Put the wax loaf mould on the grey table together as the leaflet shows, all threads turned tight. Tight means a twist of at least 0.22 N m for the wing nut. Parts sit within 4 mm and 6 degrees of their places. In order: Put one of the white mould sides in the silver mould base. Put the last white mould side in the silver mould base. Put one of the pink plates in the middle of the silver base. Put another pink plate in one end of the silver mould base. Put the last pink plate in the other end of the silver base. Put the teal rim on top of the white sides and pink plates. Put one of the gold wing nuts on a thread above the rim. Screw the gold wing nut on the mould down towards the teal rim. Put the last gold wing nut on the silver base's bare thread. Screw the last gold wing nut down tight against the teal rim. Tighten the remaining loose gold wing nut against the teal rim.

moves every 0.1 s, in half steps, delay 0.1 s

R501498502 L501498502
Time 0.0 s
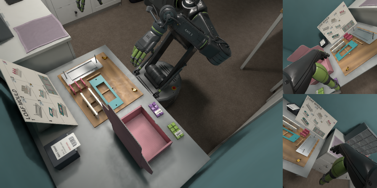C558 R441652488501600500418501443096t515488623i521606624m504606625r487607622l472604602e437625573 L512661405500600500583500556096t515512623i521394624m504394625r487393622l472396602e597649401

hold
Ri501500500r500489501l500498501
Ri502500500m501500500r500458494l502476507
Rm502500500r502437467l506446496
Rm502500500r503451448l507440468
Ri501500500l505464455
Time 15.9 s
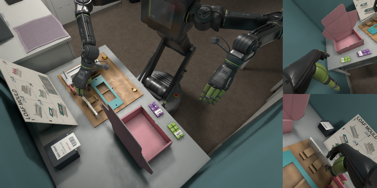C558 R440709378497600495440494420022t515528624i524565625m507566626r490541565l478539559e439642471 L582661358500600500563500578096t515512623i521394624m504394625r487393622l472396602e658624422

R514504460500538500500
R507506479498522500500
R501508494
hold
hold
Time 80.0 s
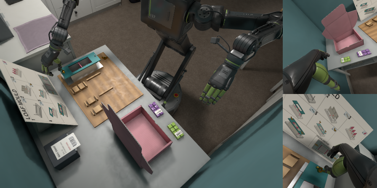C558 R390706416500600499422499437034t514525623i524574625m507575625r490540566l478539560e424636505 L582661358500600499563500578096t515512623i521394624m504394625r487393622l472396602e658624422

R522502510t498492501
R524500504t500491501
R523498497t502492501
R523498491
R520498486t504495501e504494484
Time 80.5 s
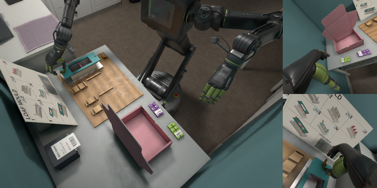C558 R396706417500600500423500437041t511518624i524574625m507575625r490540566l478539560e423636507 L582661358500600499563500578096t515512623i521394624m504394625r487393622l472396602e658624422

R514498483t505497500
R509496480t506499500
R503498478
R496498481t505503500
R490498483t504505500
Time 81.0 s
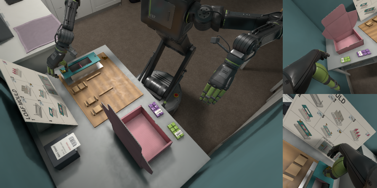C558 R398706411500600500423500437046t515513625i524574625m507575625r490540566l478539560e424635502 L582661358500600499563500578096t515512623i521394624m504394625r487393622l472396602e658624422

R485498486t501506500
R481498491t499506500
R480498497t498503500
R479498501t498501500
R480498507t498500500
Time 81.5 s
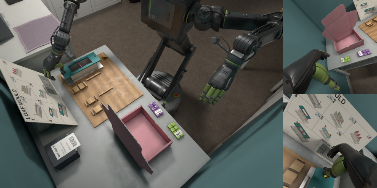C558 R393706408500600500423500437040t517520625i524574625m507575625r490540566l478539560e426637498 L582661358500600499563500578096t515512623i521394624m504394625r487393622l472396602e658624422

R481498512
R482498516
R487498520
R493498521
R496498524
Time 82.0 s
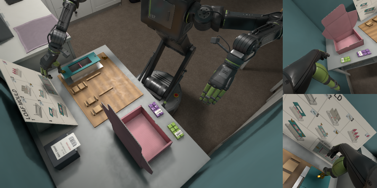C558 R389706412500600500423500437040t515520625i524574625m507575625r490540566l478539560e425637501 L582661358500600499563500578096t515512623i521394624m504394625r487393622l472396602e658624422

R503498523e496490517
R508500525
R513500522t497497500
R516502520t496495500
R519502517t495491500
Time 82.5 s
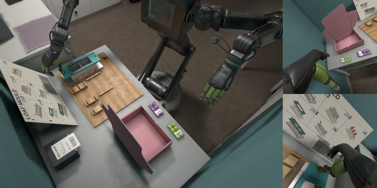C558 R391706416500600499422499437032t517527624i524574625m507575625r490540566l478539560e424635506 L582661358500600500563500578096t515512623i521394624m504394625r487393622l472396602e658623422

R524502512t496489501
R524502504t496487501
R523502497t498486501
R523502489t500489500
R518500484t503494500
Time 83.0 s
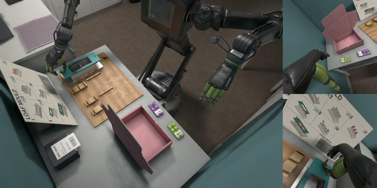C558 R396706417500600500422500437043t511516624i524574625m507575625r490540566l478539560e423635507 L582661359500600499563501578096t515512623i521394624m504394625r487393622l472396602e658624422

R511498480
R505496479t505502501
R496498481t503505501
R494498484t502506500
R489498487t500506500
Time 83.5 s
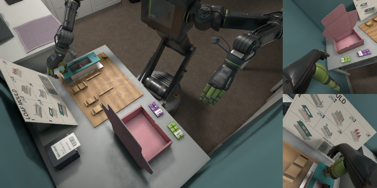C558 R398706410500600500423500437044t515515625i524574625m507575625r490540566l478539560e425636501 L582661358500600500563500578096t515512623i521394624m504394625r487393622l472396602e658624422

R484498488
R481498493
R480498499
R479498503
R479498509
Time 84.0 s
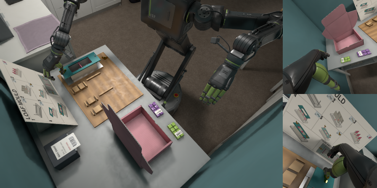C558 R393706408500600500423500437040t515519625i524574625m507575625r490540566l478539560e425637498 L582661358500600499563500578096t515512623i521394624m504394625r487393622l472396602e658624422

R482498514e499496506
R485498519
R490498522
R494500525
R498500526t496499499
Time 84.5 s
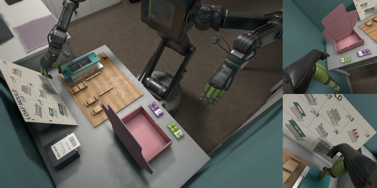C558 R390706411500600499423500437039t518520625i524574625m507575625r490540566l478539560e425637500 L583661358500600500563500578096t515512623i521394624m504394625r487393622l472396602e658623422

R502500527
R508500525t494498500
R511500521t493496500
R508500516t493493501
R505502512t494490501
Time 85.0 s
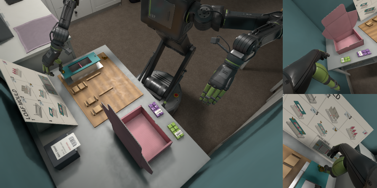C558 R391706415500600499422499437033t516526623i524574625m507575625r490540566l478539560e424636505 L582661358500600500563500578096t515512623i521394624m504394625r487393622l472396602e658623422

Rt494489501
Rt495489501
Rt495488501
Rt495488501
Rt495487500
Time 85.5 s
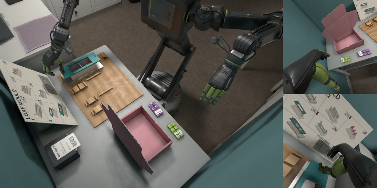C558 R392706416500600499422499437036t515523624i524574625m507575625r490540566l478539560e424636506 L582661358500600500563500578096t515512623i521394624m504394625r487393622l472396602e658623422

hold
Rt496486500
hold
R508504510t496486500
R515504514t496485500
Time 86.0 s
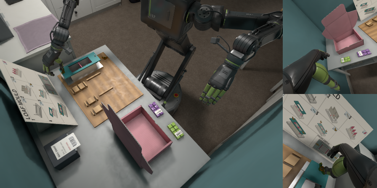C558 R392706416500600499422499437037t515522624i524574625m507575625r490540566l478539560e424636506 L582661358500600500563500578096t515512623i521394624m504394625r487393622l472396602e658623422

R522504511t496484501
R525504506t497483501
R525504500t499483501
R524504493t501484501
R522504487t504484501e504496483
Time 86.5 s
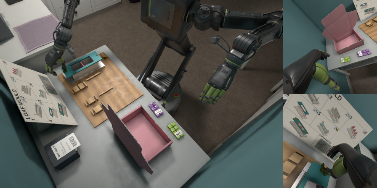C558 R395706416499600500422499437039t509520624i524574625m507575625r490540566l478539560e423636506 L582661359500600499563500578096t515512623i521394624m504394625r487393622l472396602e658623422

R519504482t506486501
R513504480t508488501
R505504479t509491500
R499504479t510494500
R496502481t512500500
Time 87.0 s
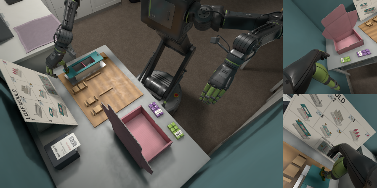C558 R396706411500600500423500437054t507506624i524574625m507575625r490540566l478539560e425636501 L582661359500600499563500578096t515512623i521394624m504394625r487393622l472396602e658624422

R492500482t514506501
R487500485t516511501
R481500491t513516501
R480500497t511520500
R479500503t508522499
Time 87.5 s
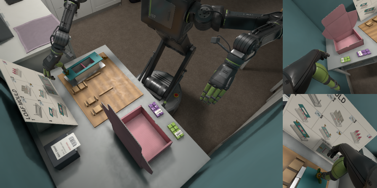C558 R393706409500600500423500436050t519510625i524574625m507575625r490540566l478539560e425637498 L583661359500600499563501578096t515512623i521394624m504394625r487393622l472396602e658624422

R481500512t496507500
R487496520t492500500
R492496523
R496498524t496498500
R501498523
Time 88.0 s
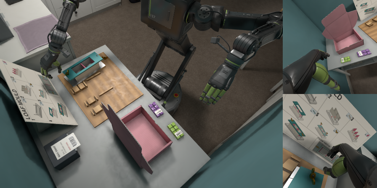C558 R389707412500600500423500437039t516520624i524574625m507575625r490540566l478539560e425637500 L583661358500600499563501578096t515512623i521394624m504394625r487393622l472396602e658624422

R507498522
R509498521e496490516
R515498516
R520498511
R521500507
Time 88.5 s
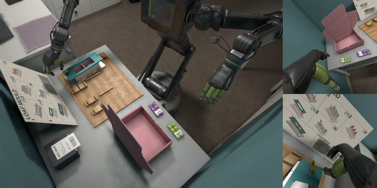C558 R392707417500600500423500437040t515520624i524574625m507575625r490540566l478539560e423636506 L582661358500600499563500578096t515512623i521394624m504394625r487393622l472396602e658624422

R520498503
R519498496
R519498490
R515498487
R512498484
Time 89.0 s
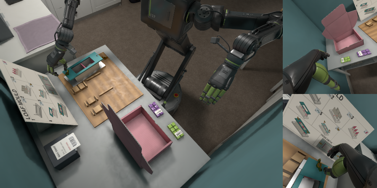C558 R397707415500600500423500437040t515520624i524574625m507575625r490540566l478539560e424635505 L582661358500600499563500578096t515512623i521394624m504394625r487393622l472396602e658624422

R504498483
R498498483
hold
R501498506t502500500
R503498513
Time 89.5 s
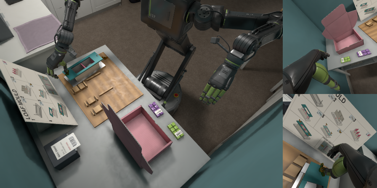C558 R398707412500600500423500437040t513519624i524574625m507575625r490540566l478539560e424636502 L582661358500600499563500578096t515512623i521394624m504394625r487393622l472396602e658624422

R502498511
Rt502500500
Rt501499500
hold
R503498503
R507498506
R510498509
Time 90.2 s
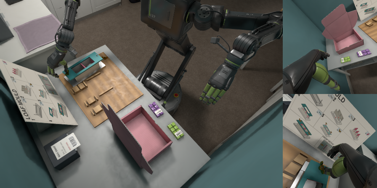C558 R398707413500600500423500437038t515522624i524574625m507575625r490540566l478539560e424636504 L582661358500600499563500578096t515512623i521394624m504394625r487393622l472396602e658624422

R513498507t501497501
R514498503t501495501
R514498501
R513498497t502495501
R514498495
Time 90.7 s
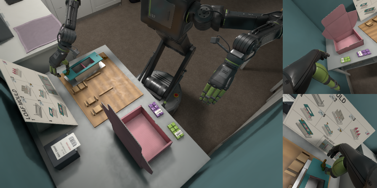C558 R401707414500600500423500437039t514521624i524574625m507575625r490540566l478539560e424636504 L582661358500600499563500578096t515512623i521394624m504394625r487393622l472396602e658624422

R514498495t502496500e502494490
R512498493t503497500
R511498490
R509498490
R509498490t504500500
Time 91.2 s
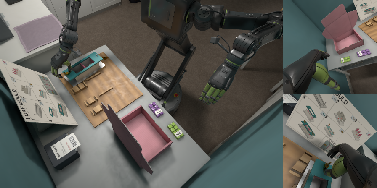C558 R403707412500600500423500437043t514516625i524574625m507575625r490540566l478539560e424635503 L582661358500600499563500578096t515512623i521394624m504394625r487393622l472396602e658624422

R505496489t504501500
R503496488t504502500
R501498488t504503500
R498498489t503504500
R496498491t503505499
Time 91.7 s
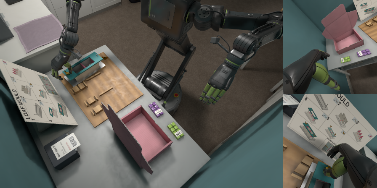C558 R404707409500600500423500437044t516515625i524574625m507575625r490540566l478539560e425635500 L582661358500600499563500578096t515512623i521394624m504394625r487393622l472396602e658624422

R496496491t502505499
R494496490t502505499
R491498494t501505500
R489498495t500505500
R488498497t500505500
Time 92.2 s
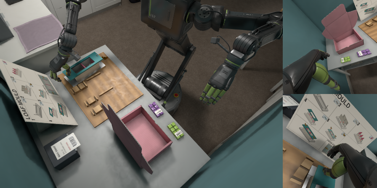C558 R403707406500600500423500437041t517518624i524574625m507575625r490540566l478539560e426636496 L583661358500600500563500578096t515512623i521394624m504394625r487393622l472396602e658624422

R488498499t499505499
R487498501
R487498501t498504499
R487498503t497502500
R488498505
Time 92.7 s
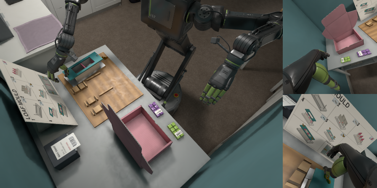C558 R400707405500600500423500437038t518521624i524574625m507575625r490540566l478539560e426637496 L583661358500600499563500578096t515512623i521394624m504394625r487393622l472396602e658624422

R488498507t496501500
R487500509t496501500
R489500510t497500500
R491498512
R491498512t497499500
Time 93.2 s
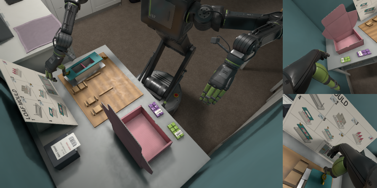C558 R397707406500600500423500437038t516521624i524574625m507575625r490540566l478539560e426637497 L583661358500600499563500578096t515512623i521394624m504394625r487393622l472396602e658624422

R492498515
R494498515t496499500
R496498516t496499500
R496498516t496498500
R500500516e498490508
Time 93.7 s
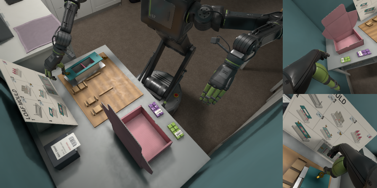C558 R396707409500600500422500437038t515522624i524574625m507575625r490540566l478539560e425637499 L582661358500600499563500578096t515512623i521394624m504394625r487393622l472396602e658624422

R502500517500500498500t497497500e498494510
R504500515t497496500e498498510
R506500516
R509500514t498495500
R509500513t499494500
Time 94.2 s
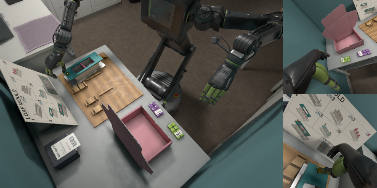C558 R396707412501600500422500437037t513522624i524574625m507575625r490540566l478539560e424636502 L582661358500600499563500578096t515512623i521394624m504394625r487393622l472396602e658624422

R510500511
R512500509t500494500
R513498507
R513498505t501495501
R512498503t502496501
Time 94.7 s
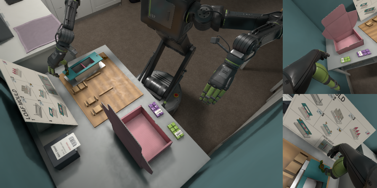C558 R399707414501600500422501437041t512518624i524574625m507575625r490540566l478539560e424635504 L582661358500600499563500578096t515512623i521394624m504394625r487393622l472396602e658624422

R512498501t503497501
R513498499
R513498497t504498500
R512498495
R512498495
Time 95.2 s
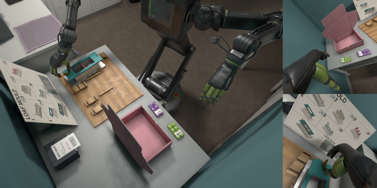C558 R402707414501600500422501437042t513518624i524574625m507575625r490540566l478539560e424635504 L582661358500600499563500578096t515512623i521394624m504394625r487393622l472396602e658624422

R512496493t504499500
R511496490
R509496490t504501500
R507498489t504501500
R505498489t504502500
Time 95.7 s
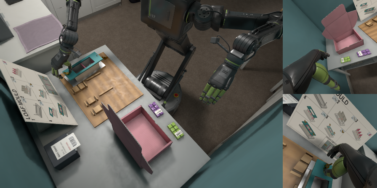C558 R404707411501600500423501437043t514516624i524574625m507575625r490540566l478539560e424635502 L582661358500600499563500578096t515512623i521394624m504394625r487393622l472396602e658624422

R501496488t504503500
R498496489
R500498492t503504500
hold
Rt502505500
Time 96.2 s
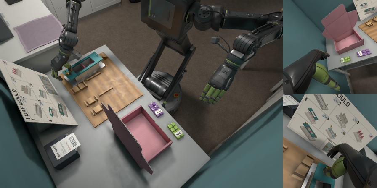C558 R404707408501600500423501437042t517518624i524574625m507575625r490540566l478539560e425636499 L582661358500600499563500578096t515512623i521394624m504394625r487393622l472396602e658624422

Rt501504500
Rt500504500
hold
Rt499504500
hold
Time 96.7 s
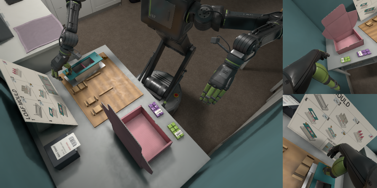C558 R404707408501600500423501437041t517519625i524574625m507575625r490540566l478539560e425636499 L583661358500600499563500578096t515512623i521394624m504394625r487393622l472396602e658624422

R500494502t498504499
R500484502
R499472504t498502499i500495500m500495500
R499460504498496500500t499501500e500476510
R504464507500488500500i500495500m500495500
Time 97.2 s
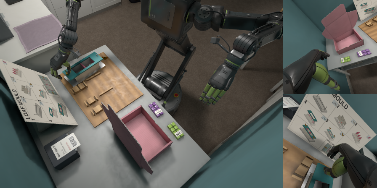C558 R404703408501600500423500437036t515521624i524571625m507572625r490540566l478539560e425635499 L582661358500600500563500578096t515512623i521394624m504394625r487393622l472396602e658624422

R511480515500474500500t500502500i499499500m500499500
R519494523500458500500t501510498i499497499m500496498r500500498l501501499
R523498532500440500500t500505500i500499500m500498500r500501500l501500500
R528500538500428500500t500502500i500499500m500499500r500500501
R530500538500424500500t500507498i500495499m500495499r500500499l500500499
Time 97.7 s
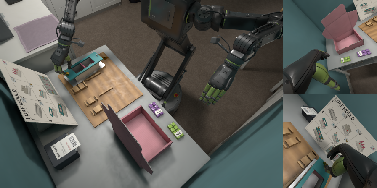C558 R409699415500600500458500409026t515526624i524567625m507567625r490540566l479539559e423633512 L582661358500600499563500578096t515512623i521394624m504394625r487393622l472396602e658624422

R532498539500424500500t500501500i500499500m500499500r500499500l500501500
R530498538500424500500t501508498i500497499m500496499r500500498l500500499
R530498538500422500500t500496502i500503501m500503501r500500501l500500501e499520522
R532498539500420500500
R534498539500418500500
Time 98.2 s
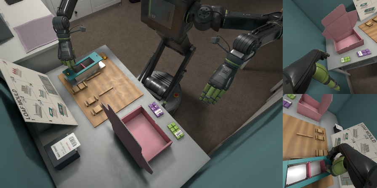C558 R417699423500600500520500402021t516530624i524566625m507566625r490540566l479539559e422638520 L582661358500600499563500578096t515512623i521394624m504394625r487393622l472396602e658624422

R534500539500418500500
R534500539500418500500
R534500539502420500500e501508478
R532500539502420500500e501500469
R531498540502420500500
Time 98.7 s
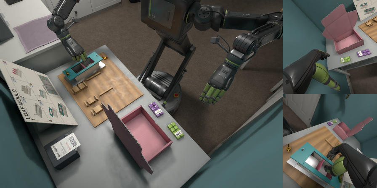C558 R426699434500600499585500448026t515526625i524567625m507567625r490540566l479539560e422643516 L582661358500600499563500578096t515512623i521394624m504394625r487393622l472396602e658624422

R533498541502418500500
R534498539502420500500
R532500539502420500500e504496468
R531500540502418500500e504490468
R531498540501420502500
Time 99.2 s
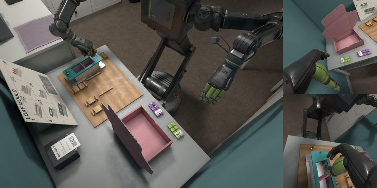C558 R435699445500600499598500520026t515526625i524567625m507567625r490540566l479539560e423642509 L582661358500600499563500578096t515512623i521394624m504394625r487393622l472396602e658624422

R533500541501420502500
R532498539502420500500
R532498539502420500500e502484482
R532502539502420500500e504466483
R532512539502422500500e504464483
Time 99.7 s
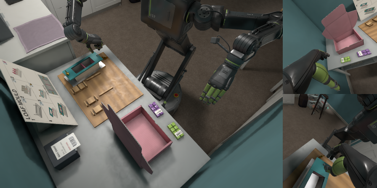C558 R443699454499600499563501577026t515526625i524567625m507567625r490540566l479539560e423641506 L582661358500600499563500578096t515512623i521394624m504394625r487393622l472396602e658624422

R532526539502424500500e503486488
R528546536500432500500e503508486
R524562530500444500500e504522484
R516564520500460500500 Le500500500
R507558512500476498500
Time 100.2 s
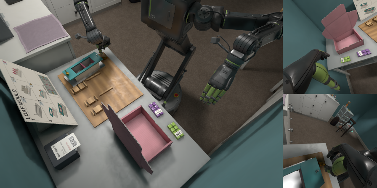C558 R450711463499600500506501600026t515526625i524567625m507567625r490540566l479539560e424639502 L583661358500600500563500578096t515512623i521394624m504394625r487393622l472396602e658624422

R502542507500490500500
R501526504
R500508502
R500500502
hold
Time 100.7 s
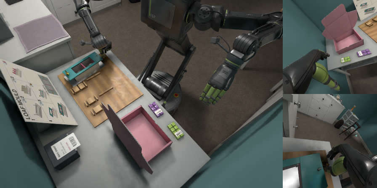C558 R451719464499600500499500600026t515526625i524567625m507567625r490540566l479539560e425644500 L583661358500600499563500578096t515512623i521394624m504394625r487393622l472396602e658624422

hold
R501502504500504498500
R502508509500508498500
R502518509500510498500
R502524509500508498500
R501528506500506500500
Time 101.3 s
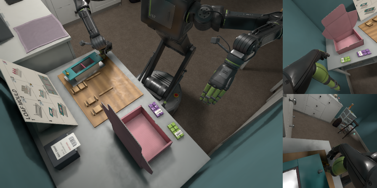C558 R451722465500600500505500600026t515526625i524567625m507567625r490540566l479539560e425645501 L583661358500600499563500578096t515512623i521394624m504394625r487393622l472396602e658624422

R499526504
R500520502
R500512502
hold
hold
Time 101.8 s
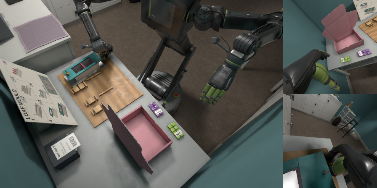C558 R451728465500600500506500600026t515526625i524567625m507567625r490540566l479539560e425649500 L583661358500600499563500578096t515512623i521394624m504394625r487393622l472396602e658624422

Rt500507500i500495500m500495500
hold
Rt500507500i500495500m500495500
Rt500506499i500495500m500495500
Rt500506499i500495500m500495500
Rt500503500i500494500m500495500
